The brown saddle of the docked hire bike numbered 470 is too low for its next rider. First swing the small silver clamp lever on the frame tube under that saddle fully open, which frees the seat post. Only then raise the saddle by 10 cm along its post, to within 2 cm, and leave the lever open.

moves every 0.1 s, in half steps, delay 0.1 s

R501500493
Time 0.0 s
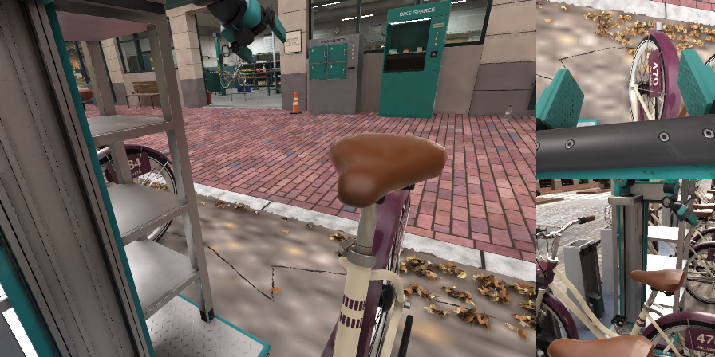C522 R498490432556556560583462458094e464384394

R497510500
R497522497e495530514
R497540494e495548514
R498552496e496560516
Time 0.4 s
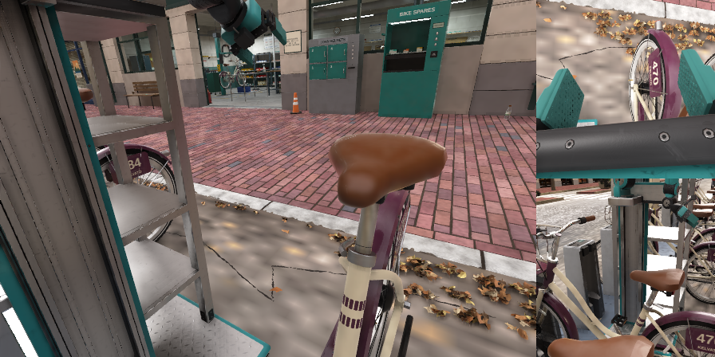C522 R498495432556556561583462459094e464388394

R498554496e498562517
R500550494e498558514
R500546494e496554513
R498540496e493548510
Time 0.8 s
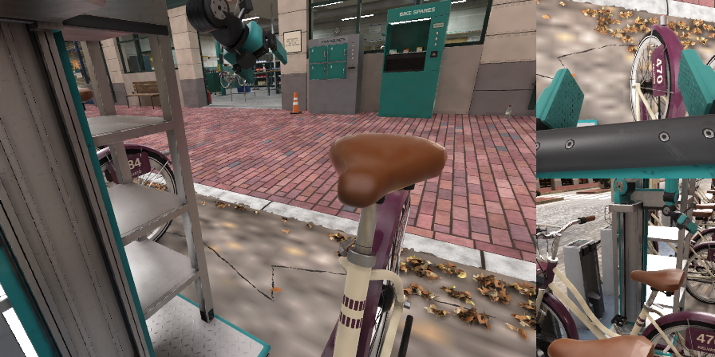C522 R498504433556556561583462459094e464396394

R498526496e490534507
hold
hold
hold
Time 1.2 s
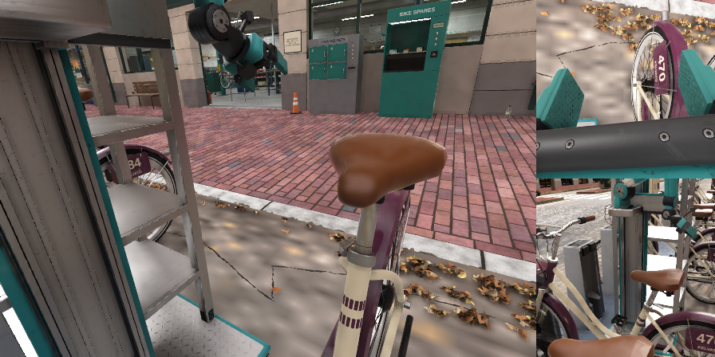C522 R498508432556556561583462459094e464402393

hold
hold
R503522494496498499500
R508544486490498496500
R516570471483500498500
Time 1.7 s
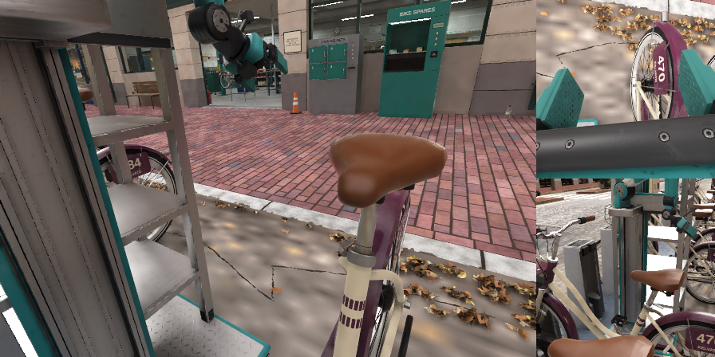C522 R498511432556557560583461460094e465405395

R518584460477500498500
R518590454474502498500
R515588451474502498500
R515586448474502498500
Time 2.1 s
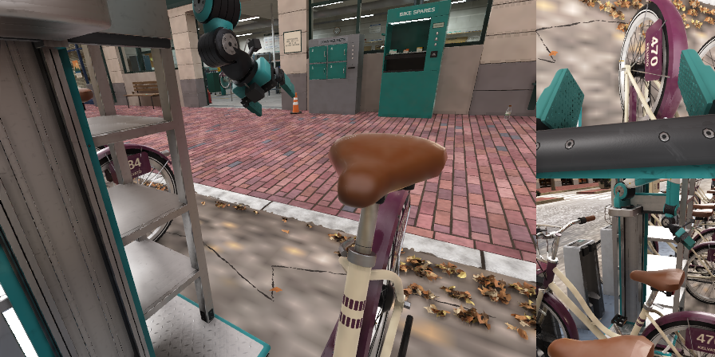C522 R502525425557565550582454466094e470415398

R513586441473502497500
R509582440473502497500
R506582438473502497500
R505578436474502498500
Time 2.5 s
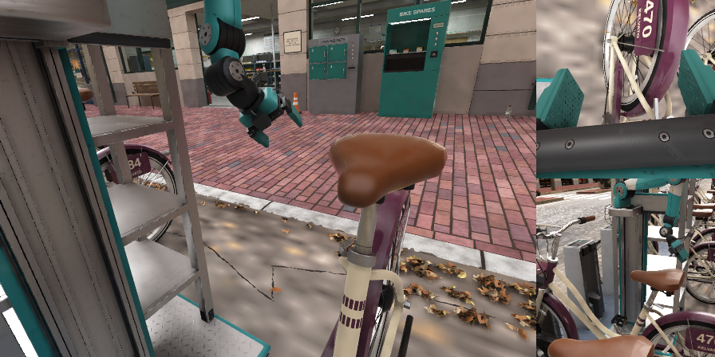C522 R505545413559573534581446476094e475434401

R503576435474502498500
R501564441477502495500
R498554446480502495500
R497542456484502496500
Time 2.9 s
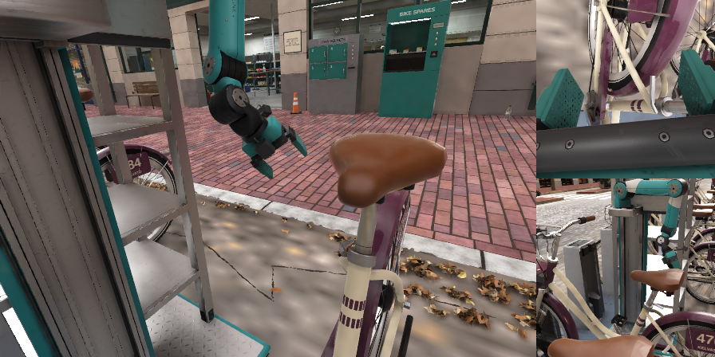C522 R506560400561577520580441486094e477449401

R499530469489500498500
R497516483
R497506492
hold
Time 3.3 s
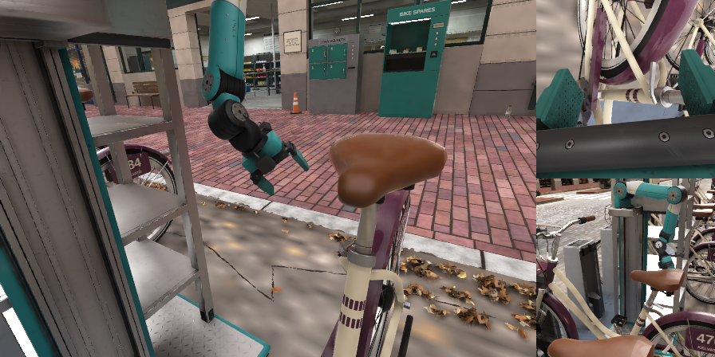C522 R506565395561577515579440490094e477453401

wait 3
R497502494
R497504492
hold
R497504494
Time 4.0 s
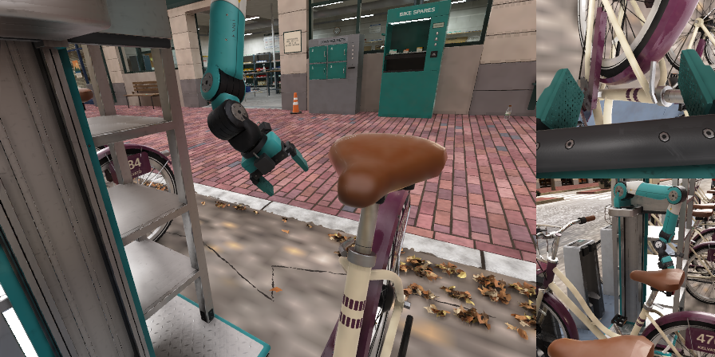C522 R506565395561578515579440490094e477453400

hold
hold
R508516480499506501500
R521532462497512503500
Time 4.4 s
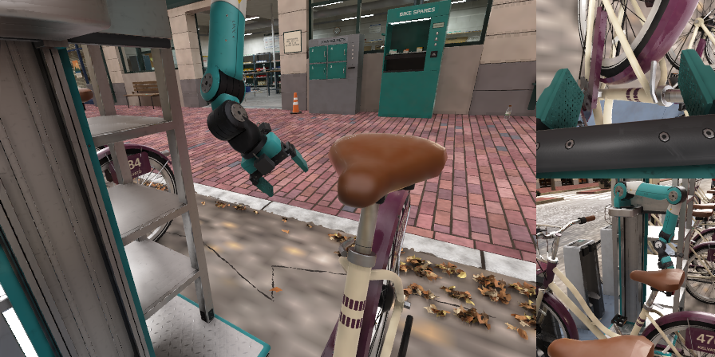C522 R507566394561578514579440489094e478454399

R533548446497518506500
R542558440496522507500
R546564442495522509500
R548566446495522509500
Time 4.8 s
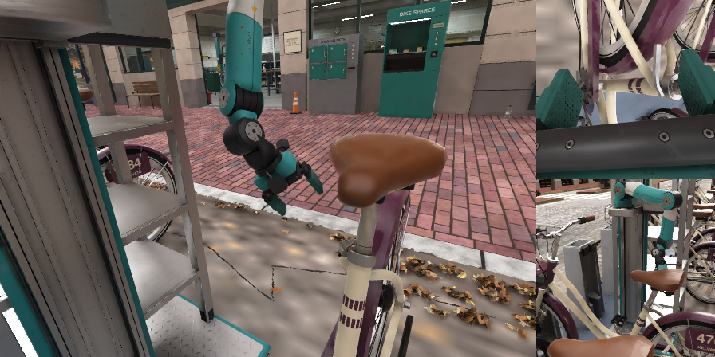C522 R516578382558581503580444479094e487462387

R545564454495520509500
R544562462496520507500
R540558469497516506500
R536554476497512506500
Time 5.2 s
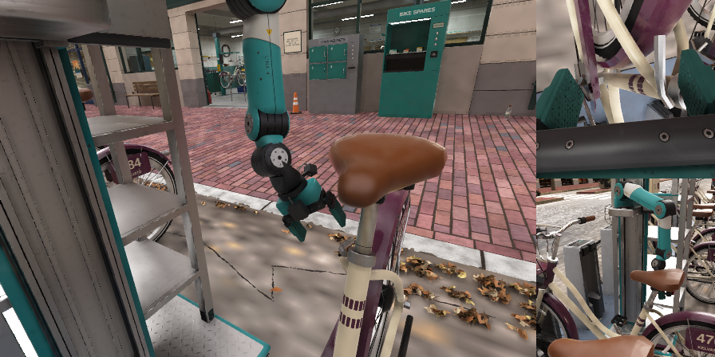C522 R526592374553584492579447469094e490473377

R530548482499508504500
R528546485
R525542488
R519536491
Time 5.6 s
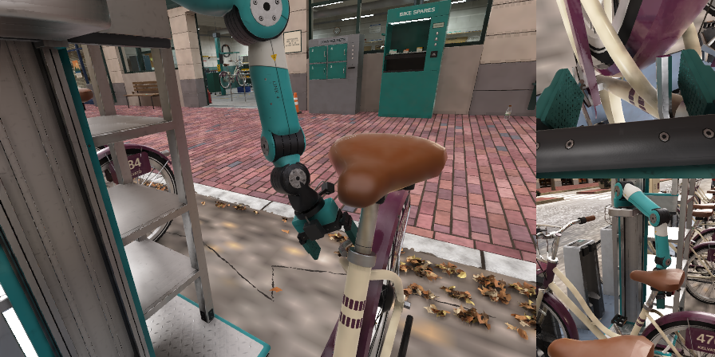C522 R533602372551586489579449466094e489483372

R499522501500498497500
R476510511498498496500
R467504515497498494500
R462506517497498497500
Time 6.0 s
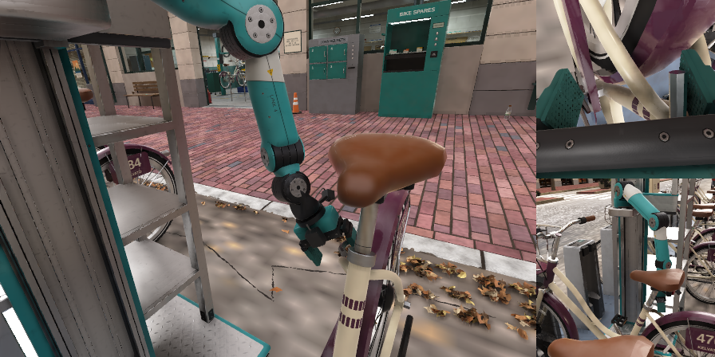C522 R532604373553584489577446467094e486487374

R457508517496498499500
R455506516
R451504512
R444500508499498504500
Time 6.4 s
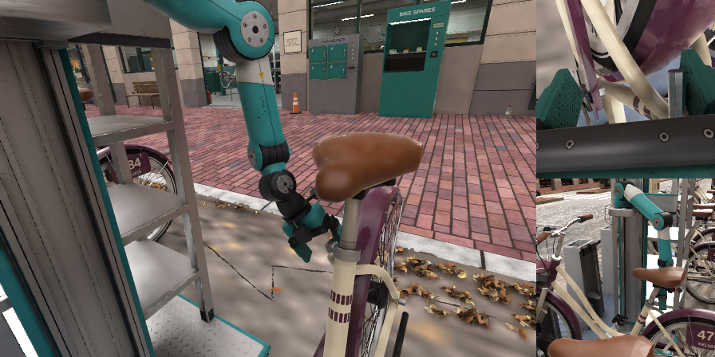C522 R525604377555583488577445468094e483487381

R436496501497498506500
R443492494499500504500
R446486485497500503500
R450484475497500503500
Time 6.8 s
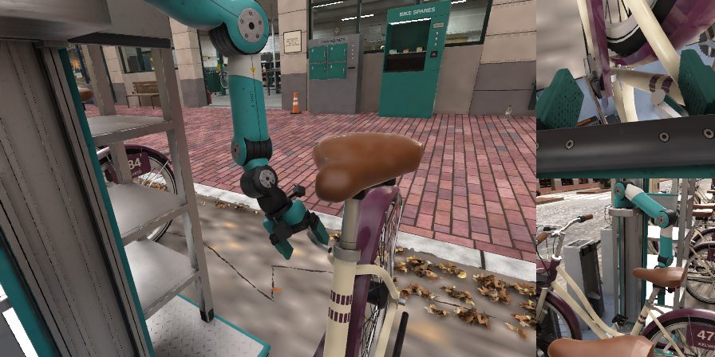C522 R512602377552584487579447470094e480484387

R458482469
R463482466500502503500
R473486467497502503500
R482490470
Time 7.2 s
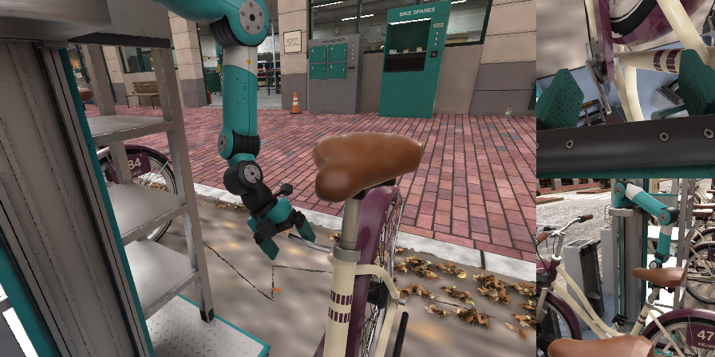C522 R505598371550585485580448470094e481480388

R489492476500500500500
R494496483
hold
hold
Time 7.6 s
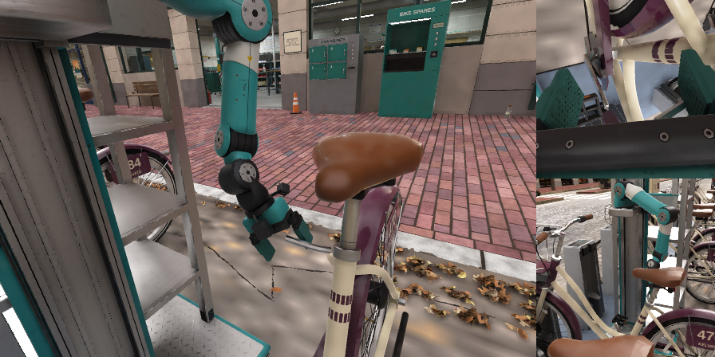C522 R504597369550586486581448471094e482480387

hold
R496484496
R496462502
R497434506
R496416504500502500500
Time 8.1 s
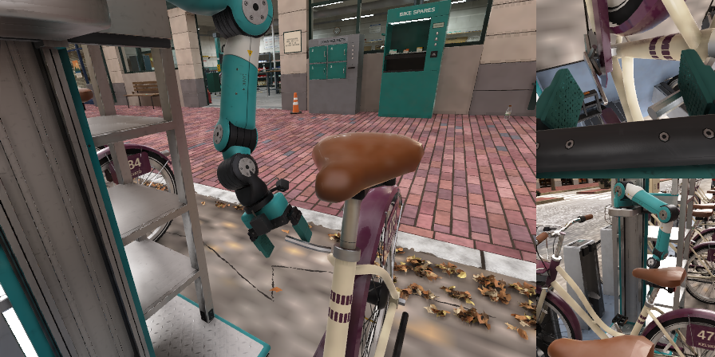C522 R504590370549586486581449470094e483472389

R488408489499500501500
R481406471497500503500
R477408454
R475412447499500501500
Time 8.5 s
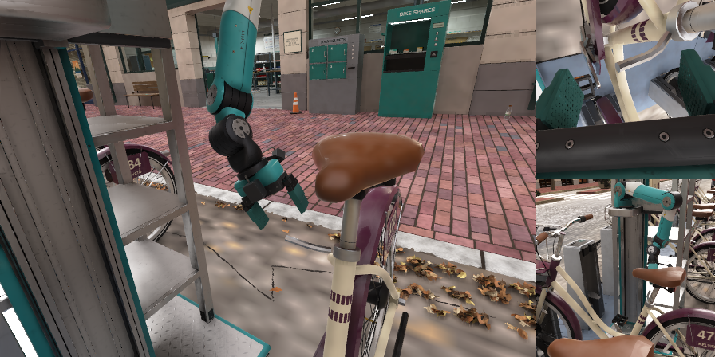C522 R501570367548587485581450471094e486453389

R478414441500502500500
R485418440501506499500
R498422432503508497500
R511430426504510498500
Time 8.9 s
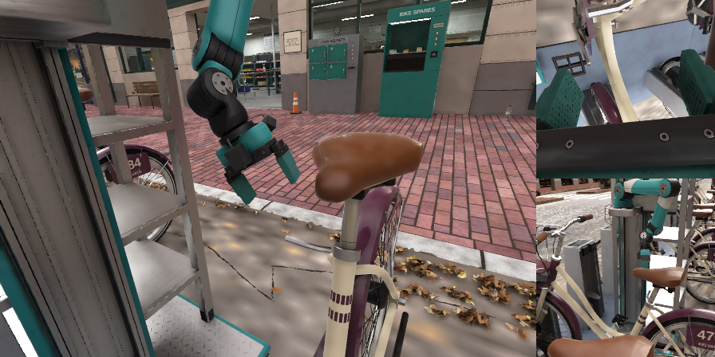C522 R497552357547587485581450469094e490440383

R534448422508516497500
R555472426511520497500
R570500437511520497500
R572524452508514497500
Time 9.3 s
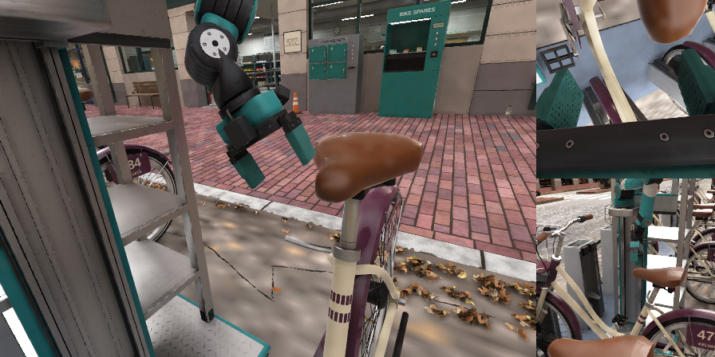C522 R505540341548586484574451455094e497423349

R561542472504506498500
R548550487
R534544499
R523534502
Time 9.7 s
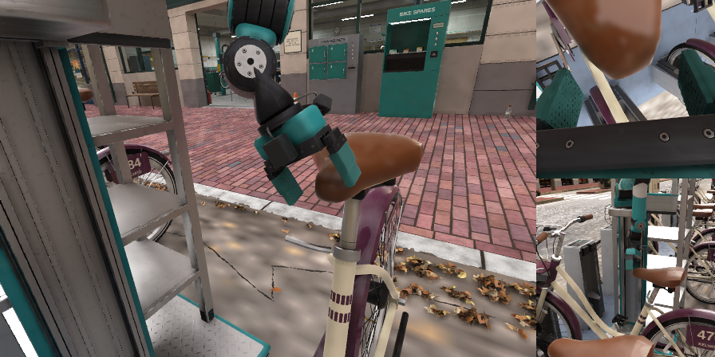C522 R518548337548586484571451450094e500429344

R516524504
R510518501
R506510497
hold
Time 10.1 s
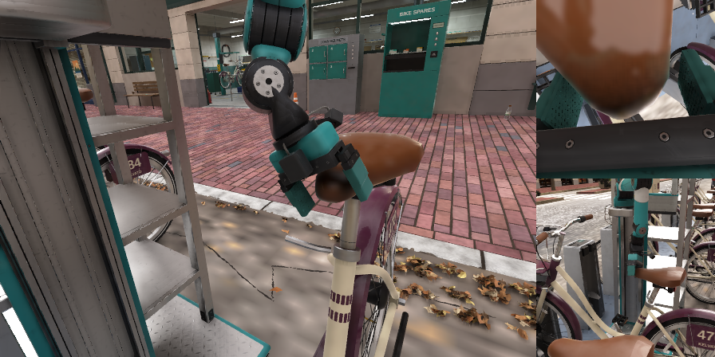C522 R521552338548586484571451450094e500432345

R497504494
hold
hold
hold
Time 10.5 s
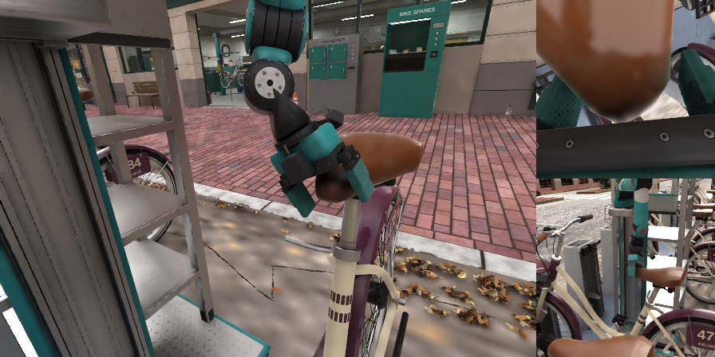C522 R521552338548586484571451450094e500432345

R500504494
R501506493
hold
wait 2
R497504494501500501460
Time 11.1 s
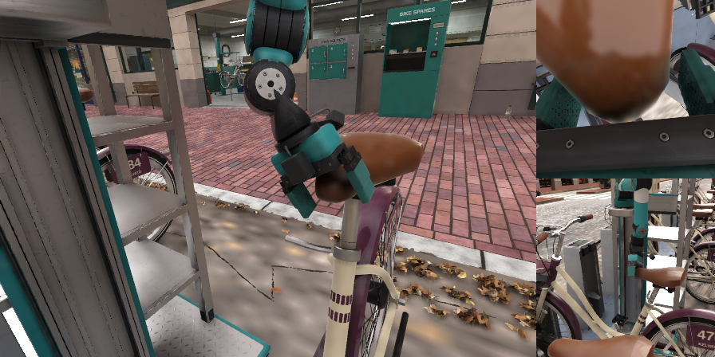C522 R522552338548586484571451450094e500433345

R497504494501500501460
R500504494500500500460
R500502494500498500490
R501498496500498500490
R508486497501500501490
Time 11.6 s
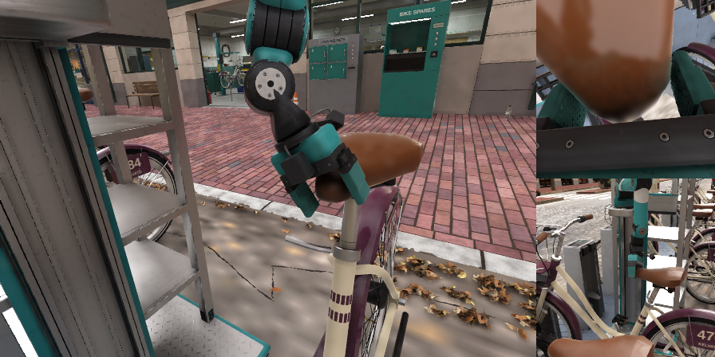C522 R522552338548586484571451450081e500433345

R516470501
R527450503503498500500
R531440507
R530424506504500498500
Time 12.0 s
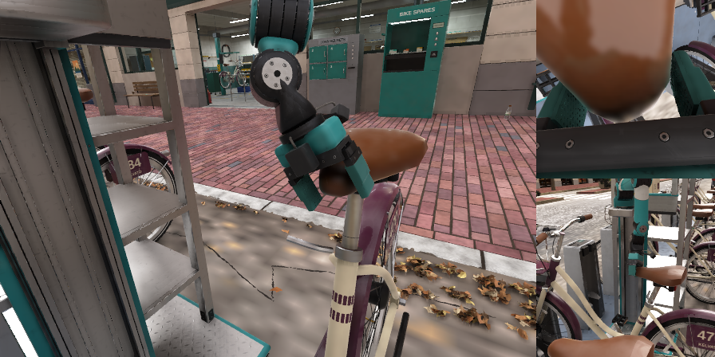C522 R524548339545588484573454449080e498425345

R529422507
R528428505
R527438503503500494500
R526444502503502494500
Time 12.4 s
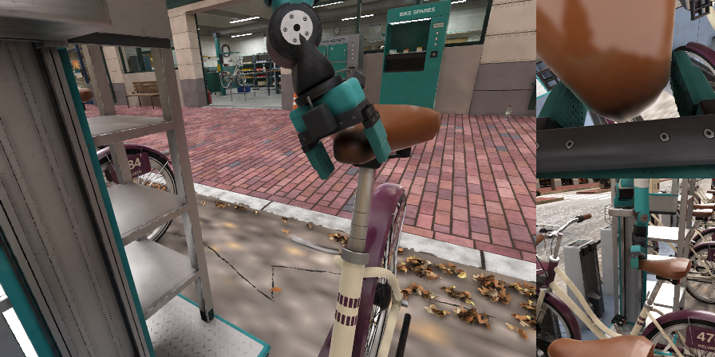C522 R530535341542590485574457449080e494413344

R520452502
R513464501
R507474498
hold
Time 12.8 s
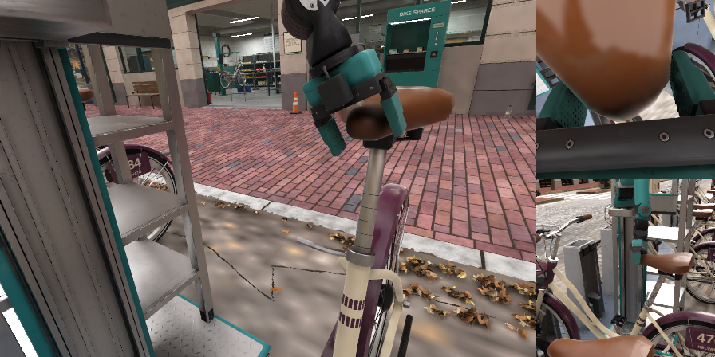C522 R533529342541590486575458449080e491408344

hold
R501488496
hold
R505504494501502490514
hold
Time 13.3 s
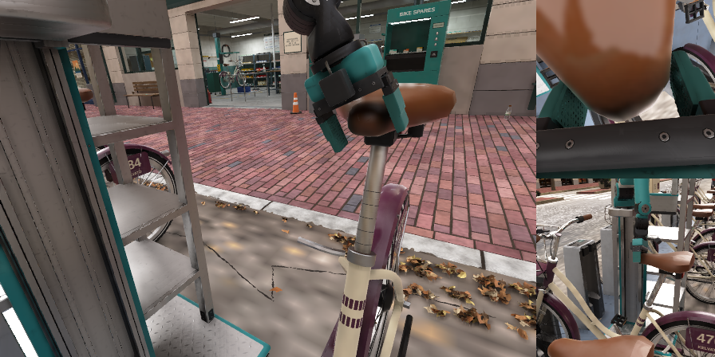C522 R534528342541590486575458449080e491408343

hold
hold
R490504490
R485494486
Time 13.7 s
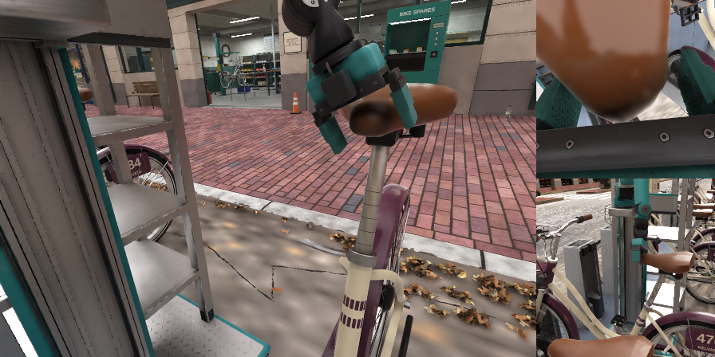C522 R534528342544589486573455448094e491408344

R477480481
R467468480
R458456483
R454450490
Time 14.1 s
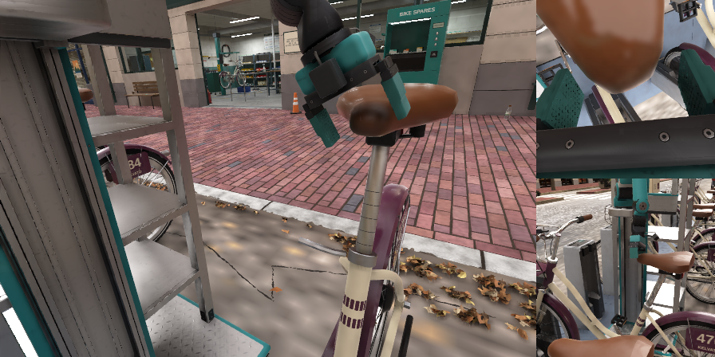C522 R530523340545588486572455448094e489403342

R450450500
R447450508
R448456515
R454466517
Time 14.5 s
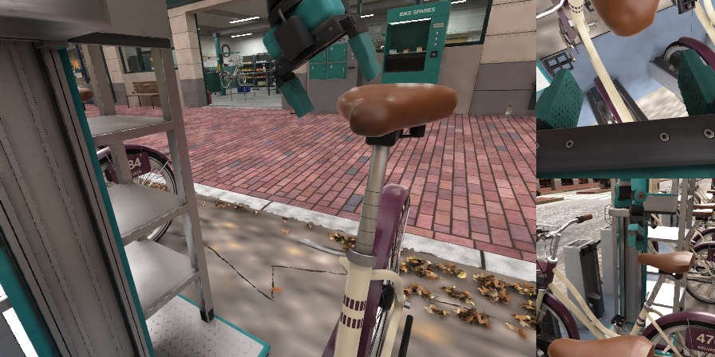C522 R518510341545588486572455448094e477388344

R464478515
R474486511
R485494505
R493500499
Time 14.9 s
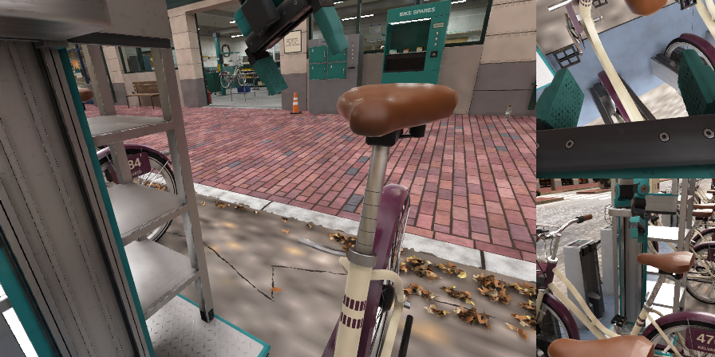C522 R511504346545588486572455448094e471384348

hold
hold
hold
hold
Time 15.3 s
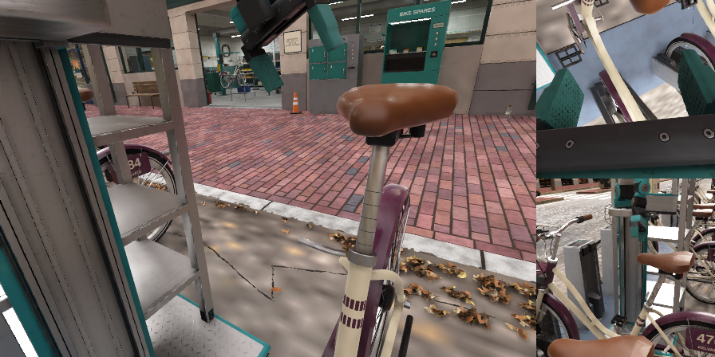C522 R510504346545588485572455448094e471384348

hold
hold
hold
hold
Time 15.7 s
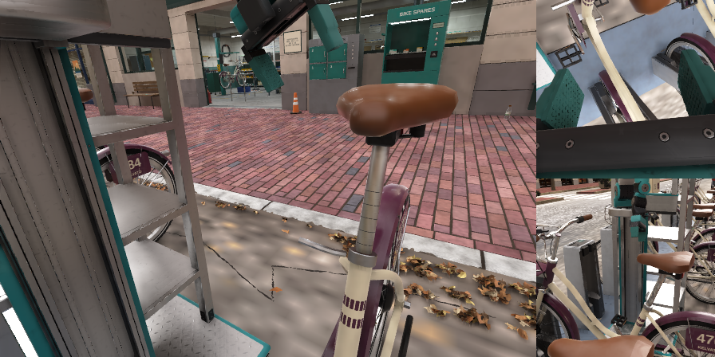C522 R510504346545588486572455448094e471384348

hold
hold
hold
hold
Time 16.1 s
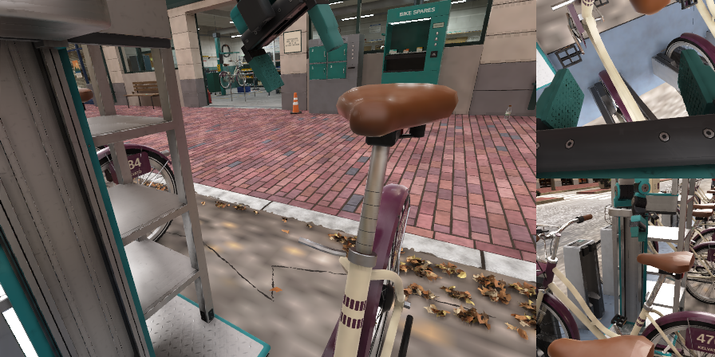C522 R510504346545588486572455448094e471384348

done
